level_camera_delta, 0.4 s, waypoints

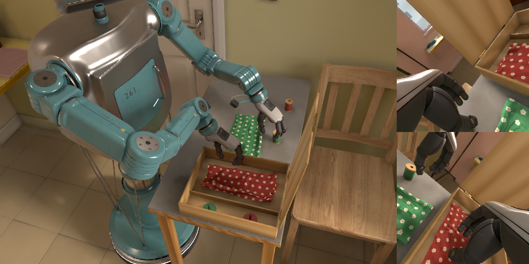R 35 899 759, 0 100 0, 90 0 -43, 34, tips 15 23 124, 21 71 125, 4 71 125. L 189 898 866, 0 100 -1, -82 1 57, 34, tips 15 -23 124, 21 -71 125, 4 -71 126. Base. Camera 993, -5 71 70, 100 7 0

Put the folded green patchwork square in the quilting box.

R585504567501446500501t500500500i500500500m500500500 L499505637500444501500t500500500i500500500m500500500 B500500500
